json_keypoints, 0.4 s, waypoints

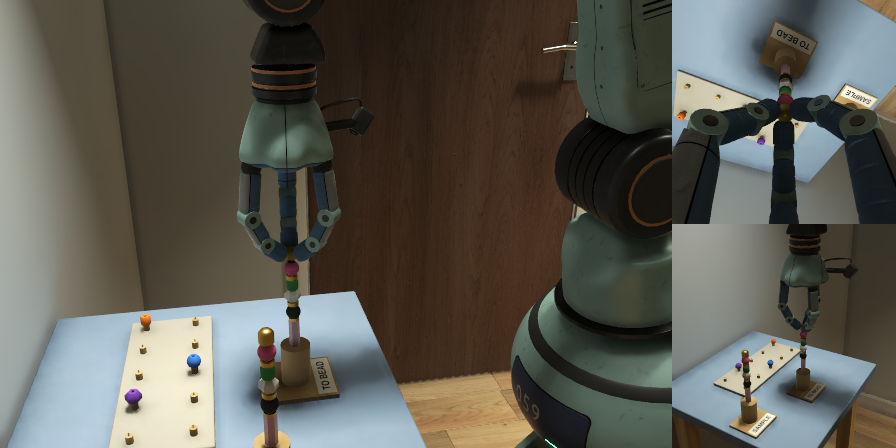R 346 -44 167, 0 0 -100, 28 96 0, 9, tips 0 -12 146, 12 7 146, -10 6 146. Camera 515 535 434, -33 -87 -38, -93 36 0
{"arm": {"points": [345.3, -43.9, 287.4, 341.5, -58.0, 167.5, 349.6, -30.4, 167.4], "thumb": [0.0, -12.0, 146.2], "index": [11.8, 6.8, 146.0], "middle": [-10.0, 5.5, 146.3]}}

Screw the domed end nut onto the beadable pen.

{"arm": {"points": [345.6, -42.9, 287.2, 341.2, -52.2, 167.2, 350.5, -34.5, 167.2], "thumb": [0.0, -6.0, 143.2], "index": [4.8, 2.8, 142.0], "middle": [-2.9, 1.4, 142.4]}}
